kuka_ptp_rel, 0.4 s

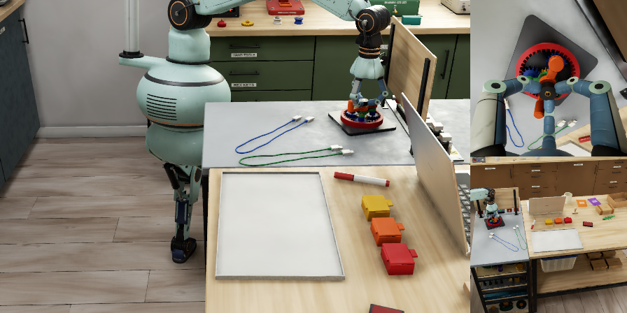R joints 105 61 49 8 71 33, -200 -662 942, -2 -1 -100, -77 -64 2, 22, tips 0 -21 131, 15 10 132, -14 10 132. Torso joints 262. Base. Camera -1771 -955 1621, 80 36 -48, 41 -91 0

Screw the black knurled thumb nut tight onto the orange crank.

PTP_REL {A1 0.18, A2 0.02, A3 -0.45, A4 0.75, A5 0.69, A6 -4.85}
GRIP(22.7)
SET_thumb({thumb_x 0.0, thumb_y -8.0, thumb_z 3.0})
SET_index({index_x 9.0, index_y 4.4, index_z 4.5})
SET_middle({middle_x -6.9, middle_y 4.6, middle_z 3.8})
